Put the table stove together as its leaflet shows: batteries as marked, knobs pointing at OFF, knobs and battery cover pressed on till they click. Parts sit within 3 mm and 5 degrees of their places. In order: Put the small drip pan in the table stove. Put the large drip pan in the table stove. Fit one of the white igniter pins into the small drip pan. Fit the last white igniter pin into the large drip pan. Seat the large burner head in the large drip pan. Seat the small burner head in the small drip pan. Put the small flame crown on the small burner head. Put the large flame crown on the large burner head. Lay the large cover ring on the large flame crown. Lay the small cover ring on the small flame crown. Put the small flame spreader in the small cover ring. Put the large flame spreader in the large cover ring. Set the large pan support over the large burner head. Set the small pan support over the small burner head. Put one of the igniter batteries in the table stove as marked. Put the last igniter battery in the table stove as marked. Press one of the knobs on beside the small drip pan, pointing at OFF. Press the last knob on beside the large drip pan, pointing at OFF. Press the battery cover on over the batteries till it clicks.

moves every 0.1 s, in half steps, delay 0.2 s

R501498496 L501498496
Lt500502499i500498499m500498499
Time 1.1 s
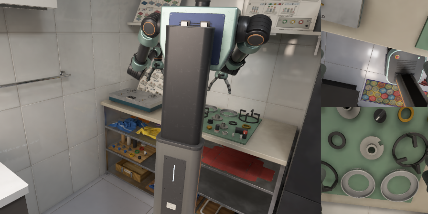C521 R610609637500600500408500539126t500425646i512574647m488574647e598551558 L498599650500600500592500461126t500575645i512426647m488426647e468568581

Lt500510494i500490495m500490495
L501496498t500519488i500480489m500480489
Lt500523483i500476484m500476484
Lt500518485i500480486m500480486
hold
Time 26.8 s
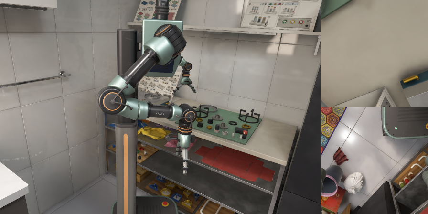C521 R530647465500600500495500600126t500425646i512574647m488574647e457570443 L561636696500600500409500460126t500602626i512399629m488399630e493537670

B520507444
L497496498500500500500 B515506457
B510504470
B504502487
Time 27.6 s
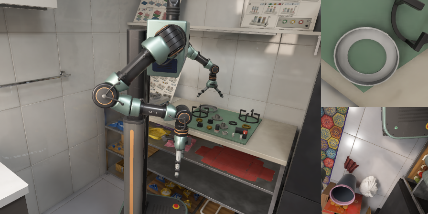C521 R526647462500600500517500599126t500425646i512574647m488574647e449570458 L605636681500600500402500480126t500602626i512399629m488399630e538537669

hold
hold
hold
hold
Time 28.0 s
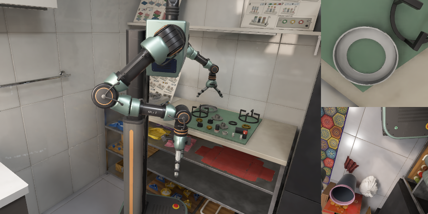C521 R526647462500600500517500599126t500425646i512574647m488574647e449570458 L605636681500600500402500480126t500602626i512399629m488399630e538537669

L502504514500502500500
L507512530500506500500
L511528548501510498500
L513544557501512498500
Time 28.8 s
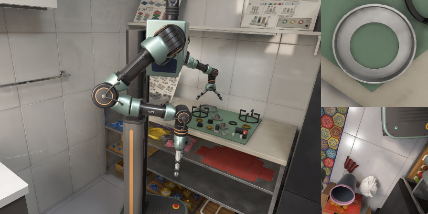C521 R526647462500600500517500599126t500425646i512574647m488574647e449570458 L608648692500600499401500487126t500602626i512399629m488399630e541556661

L498524499503502500500
hold
hold
hold
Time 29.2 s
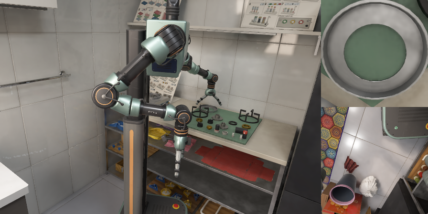C521 R526647462500600500517500599126t500425646i512574647m488574647e449570458 L608657692500600500401500488126t500602626i512399629m488399630e547565654

hold
L498516499t500496504i500505503m500505503
L498534499t500488510i500513508m500513508
L500536497500498500500t500488510i500513508m500513508
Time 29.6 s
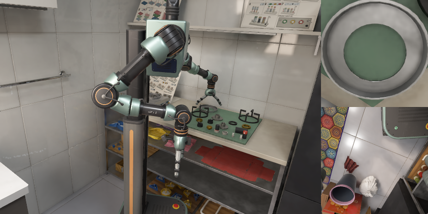C521 R526647462500600500517500599126t500425646i512574647m488574647e449570458 L608657692500600500401500488126t500602626i512399630m488399630e546565654

L500524497t500487510i500512508m500512508
L498510499t500488508m500506504
Lt500495503i500505503m500505503
Lt500498501i500502501m500502501
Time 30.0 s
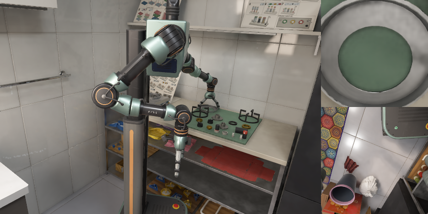C521 R526647462500600500517500599126t500425646i512574647m488574647e449570458 L608664692500600500401500487126t500589637i512413638m488413638e551568650

Lt500494503i500506503m500506503
Lt500489506i500509504m500510505
Lt500488506i500510504m500510505
Lt500487506i500509504m500510505
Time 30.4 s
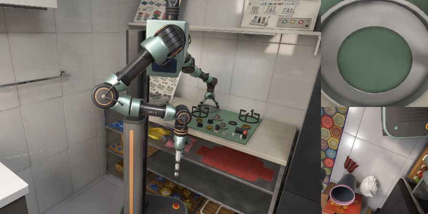C521 R526647462500600500517500599126t500425646i512574647m488574647e449570458 L608663692500600500401500487126t500588637i512414639m488413639e552568649

hold
hold
hold
L498494499
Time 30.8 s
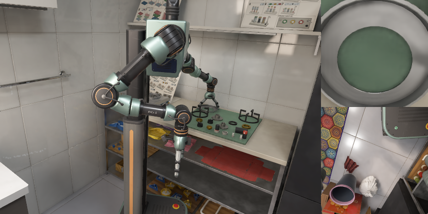C521 R526647462500600500517500599126t500425646i512574647m488574647e449570458 L608663692500600500401500487126t500587637i512415639m488414639e552568649

L500488497
L500482500
L500472500
L498450499
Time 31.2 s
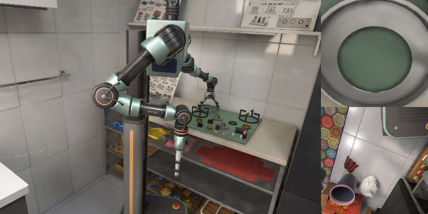C521 R526647462500600500517500599126t500425646i512574647m488574647e449570458 L608662692500600500401500487126t500587638i512415639m488414639e551568650

L497428498
L497414498
L499418492498502499500
L502432474498510499500
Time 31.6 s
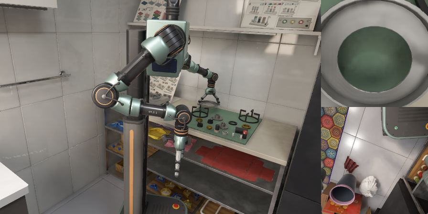C521 R526647462500600500517500599126t500425646i512574647m488574647e449570458 L608652692500600501401500487126t500587638i512415639m488414639e545563656

L504450451500518500500
L506466425500526500500
L508474406499532502500
L507480408499532502500
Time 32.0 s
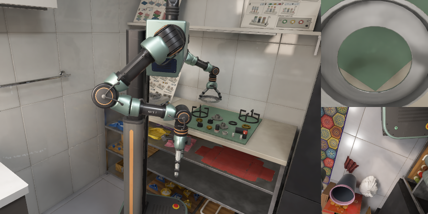C521 R526647462500600500517500599126t500425646i512574647m488574647e449570458 L608640686501600501400501496126t500587638i512415639m488414639e538550664

L507482420500528500500
L504486441498522499500
L503490460498516499500
L500494480
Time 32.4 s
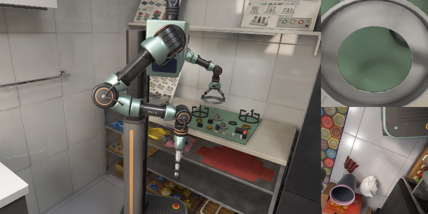C521 R526647462500600500517500599126t500425646i512574647m488574647e449570458 L610636668500600501401500517126t500587638i512415639m488414639e537546666

hold
hold
hold
B497501504
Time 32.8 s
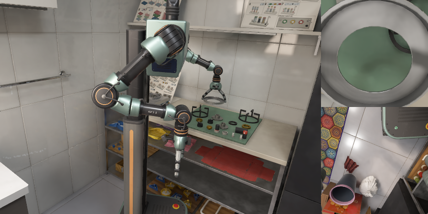C521 R526647462500600500517500599126t500425646i512574647m488574647e449570458 L610636665501600500402501522126t500587638i512415639m488414639e537546666

B490503517
B480506535
L494496501500500500500 B470508552
B463509562
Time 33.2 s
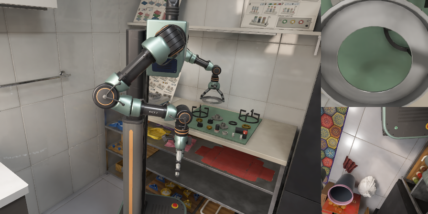C521 R527648463500600500513500599126t500425646i512574647m488574647e449570458 L605636669500600500402500519126t500587638i512415639m488414639e533546668

B460510566
B462510564
B468508555
B477506541
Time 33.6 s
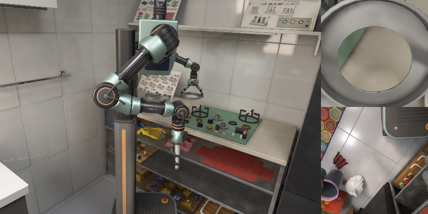C521 R523647476501600500496500600126t500425646i512574647m488574647e449570456 L564636691500600500400500502126t500587638i512415639m488414639e498546677

B488503522
B494503512
L507500498 B491506520
B482513538
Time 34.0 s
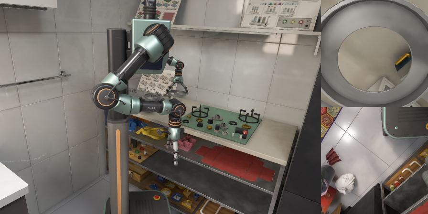C521 R521647481501600500486500599126t500425646i512574647m488574647e450570454 L540635700501600500400501492126t500587638i512415639m488414639e471547679

B473518554
B467521563
B464522567
B468520561
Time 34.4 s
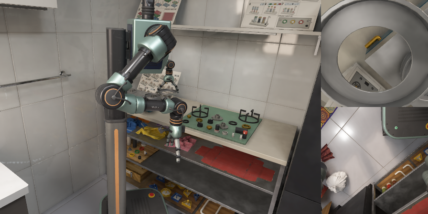C521 R521648491500600500475500597126t500425646i512574647m488574647e451570456 L515636711499600500402499480126t500587638i512415639m488414639e452546682

B473517553
B481511539
B491505519
hold
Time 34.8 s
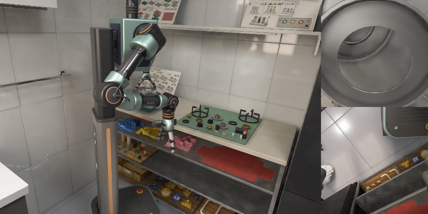C521 R514647505501600500459500591126t500425646i512574647m488574647e453570459 L471636721501600500407501464126t500587638i512415639m488414639e413547681

hold
hold
hold
hold
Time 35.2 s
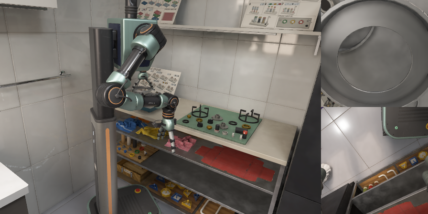C521 R515647506500600500457500590126t500425646i512574647m488574647e453570459 L467636721500600500407500462126t500587638i512415639m488414639e406547680

hold
hold
hold
hold
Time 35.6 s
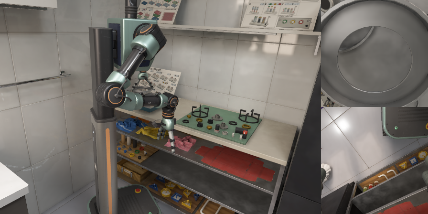C521 R514647507500600500457500590126t500425646i512574647m488574647e453570459 L467636721500600500407500462126t500587638i512415639m488414639e406547680

hold
L492496504500504500500
L483496512500508500500
L471496526500514500500
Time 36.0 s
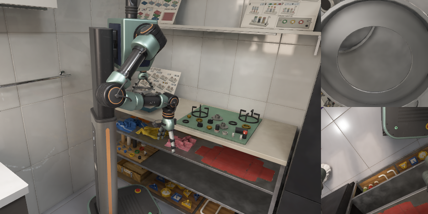C521 R514647507500600500457500590126t500425646i512574647m488574647e453570459 L467636721500600500407500462126t500587638i512415639m488414639e406547680

L462496534500520500500
L449496545500526500500
L439498555500530500500
L433498560502534501500
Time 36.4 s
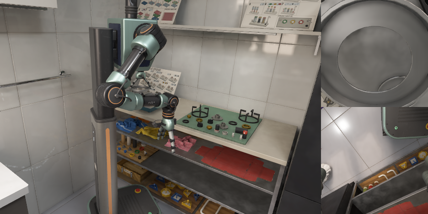C521 R514647507500600500457500590126t500425646i512574647m488574647e453570459 L461636727500600500404500473126t500587638i512415639m488414639e406543682

L436498559502534501500
L438500556502532501500
L451508546500526500500
L466520529500518500500
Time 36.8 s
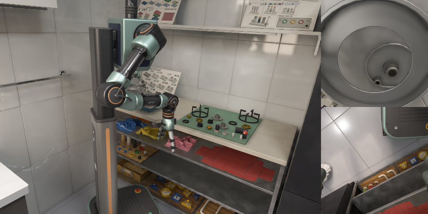C521 R514647507500600500457500590126t500425646i512574647m488574647e453570459 L449636738500600500400500494126t500587638i512415639m488414639e406540683

L478530519502512501500
L491532506502506501500
L497526500
L501514498
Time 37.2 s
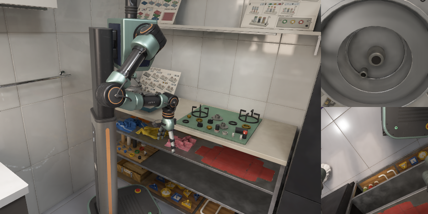C521 R514647507500600500457500590126t500425646i512574647m488574647e453570459 L441641746500600500400500509126t500587638i512415639m488414639e409549681

hold
hold
L500496497
hold
